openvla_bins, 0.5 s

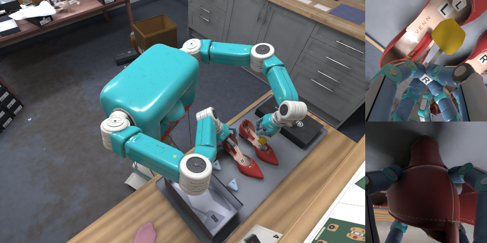R 215 92 991, 55 51 66, 69 -72 -2, 64, tips 0 -41 123, 38 0 123, 0 37 123, -29 0 122. L 345 42 942, -21 38 90, 61 77 -18, 5, tips 0 9 122, 10 0 123, 0 -9 123, -10 0 123. Base. Camera 925, 0 -60 -80

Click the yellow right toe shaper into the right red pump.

128 128 128 128 128 128 100 128 128 128 128 128 128 128 128 128 128 128 128 71 169 111 135 123 132 0 128 128 128 128 128 128 128 128 128 129 128 127 128 128 128
